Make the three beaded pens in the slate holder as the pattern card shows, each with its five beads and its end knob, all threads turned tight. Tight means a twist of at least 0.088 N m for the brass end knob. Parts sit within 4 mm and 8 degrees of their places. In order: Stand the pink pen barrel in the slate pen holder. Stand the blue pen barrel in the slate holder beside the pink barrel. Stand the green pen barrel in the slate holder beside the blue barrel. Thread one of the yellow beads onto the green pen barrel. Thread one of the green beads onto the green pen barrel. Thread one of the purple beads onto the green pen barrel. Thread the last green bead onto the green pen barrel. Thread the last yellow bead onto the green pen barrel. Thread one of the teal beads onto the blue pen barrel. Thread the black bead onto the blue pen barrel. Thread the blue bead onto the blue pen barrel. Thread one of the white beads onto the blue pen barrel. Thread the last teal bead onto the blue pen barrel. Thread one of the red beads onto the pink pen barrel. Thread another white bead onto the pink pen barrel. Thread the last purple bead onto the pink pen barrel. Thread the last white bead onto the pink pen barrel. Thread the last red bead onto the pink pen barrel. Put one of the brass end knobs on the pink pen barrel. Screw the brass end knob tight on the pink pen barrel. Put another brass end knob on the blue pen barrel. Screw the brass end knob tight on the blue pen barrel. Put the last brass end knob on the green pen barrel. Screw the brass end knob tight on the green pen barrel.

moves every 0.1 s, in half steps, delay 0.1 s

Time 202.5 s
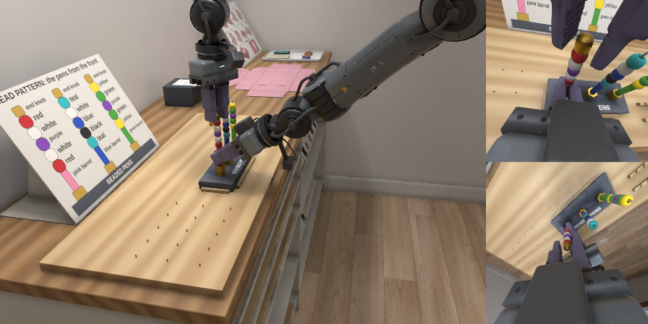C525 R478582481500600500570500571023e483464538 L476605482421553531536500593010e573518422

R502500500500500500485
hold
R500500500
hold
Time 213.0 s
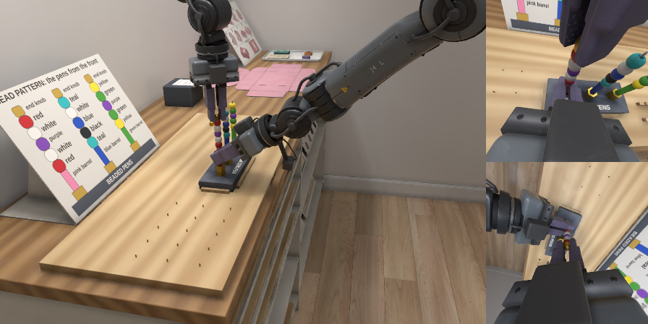C525 R479582481500600500400500491012e495489549 L476605482421553531537500593010e573518421

R500500500500602500500e500500500
R500500500500602500500e502502500
R500500500500604500500e500500500
R500500500500604500500e502504500
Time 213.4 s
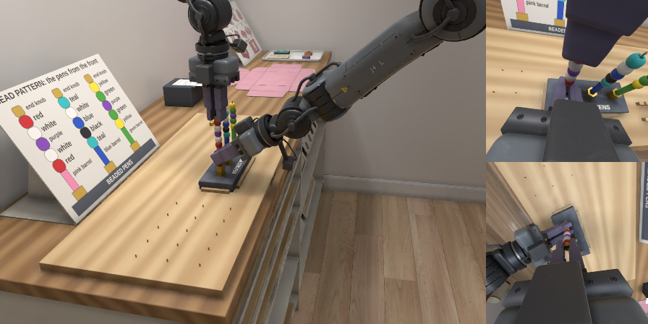C525 R479582481500600500423500564013e495488549 L476605482421553532537500593010e573518421

R500500500500602500500e502504500
R500500500500602500500e506508501
R500500500500578500500
R500500500500538500500
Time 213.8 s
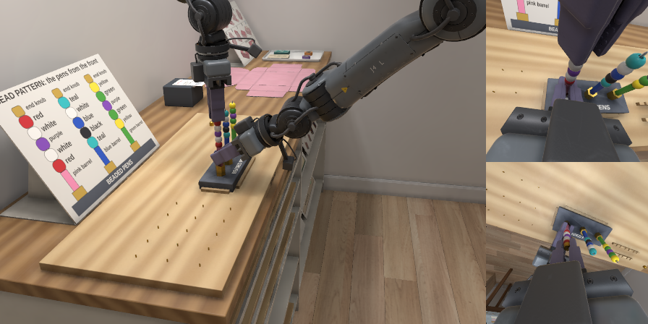C525 R479582481500600500488500599013e496490549 L476605482421553532537500593010e573518421

hold
hold
R500500500500500500509 L500500500498498500516
hold
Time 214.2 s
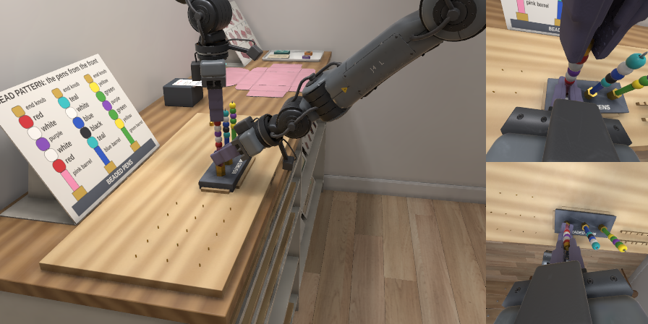C525 R479582481500600500497500600013e497491549 L476605482421553531537500593010e573518422

hold
hold
hold
hold
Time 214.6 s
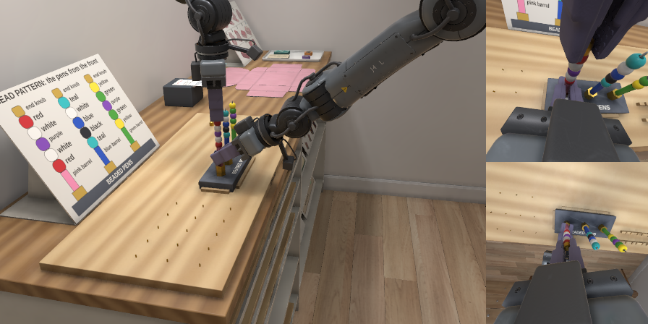C525 R479582481500600500497500600013e497491549 L476605482421553531536500593024e573518422

R500500500500502500509
R500500500500516500500
R500500500500528500500
R500500500500522500509
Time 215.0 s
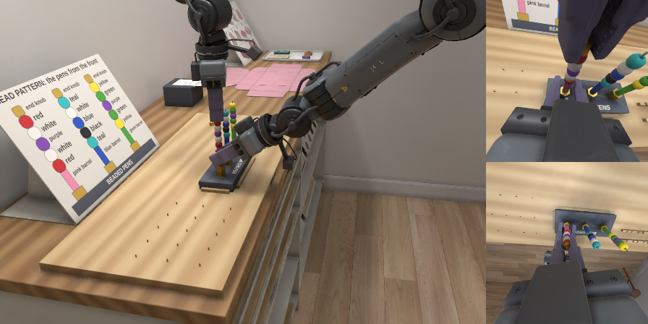C525 R479582481500600500505500600014e498492549 L476605482421553530536500593026e573518422

hold
R500500500500496500500
R500500500500490500500
R500500500500492500500
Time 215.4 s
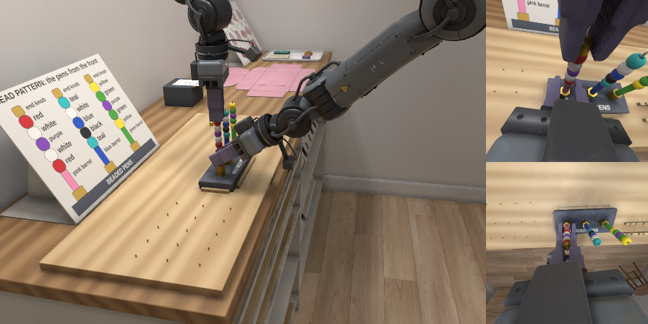C525 R479582481500600500509500600014e498492549 L476605482421553530536500593026e573518422

R500500500500494500513
hold
hold
hold
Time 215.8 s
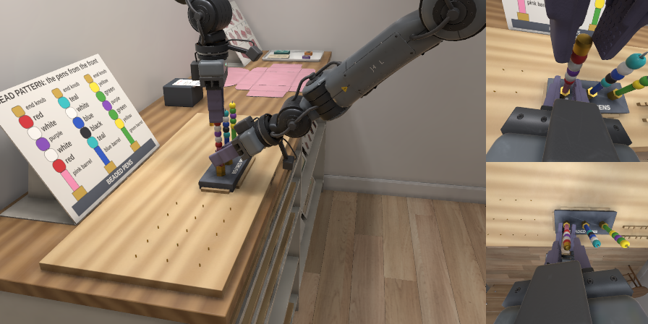C525 R479582481500600500506500600027e497492549 L476605482421553530536500593026e573518422

L502500498
L513500494500504500500
L526500487500508500500
L537502483500512500500
L536500484502512500500
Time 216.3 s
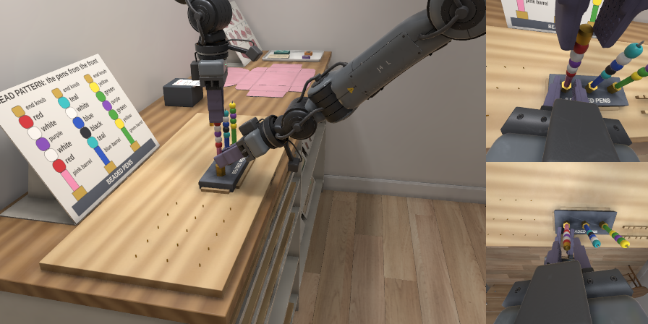C525 R479582481500600500506500600027e497492549 L481605480423553535541500591026e576517417

L528500487500510500500
L517498492
L508500497500502500500
hold
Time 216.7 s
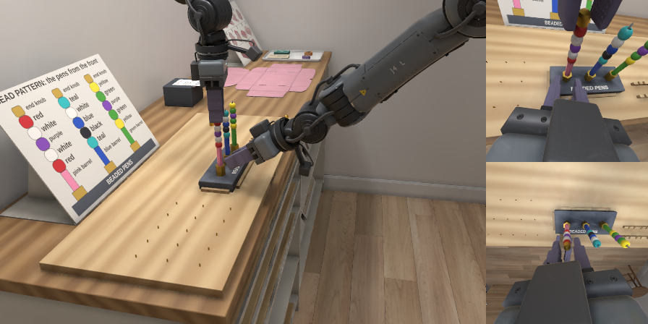C525 R479582481500600500506500600027e497492549 L486605478425553538545500589026e578516412

hold
hold
R500480500e491486505
R498462504500500500497e480470512
R494472530500496500500e478460529
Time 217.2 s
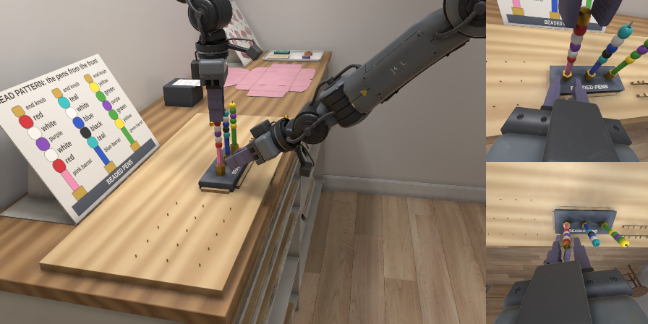C525 R479579481500600500506500600027e495489550 L486605478425553538546500589026e578516412

R495492558500494500500e487466551
R491502584500492500500e505478573
R488506597500488498500e517484585
R487514603500488498500e526484584
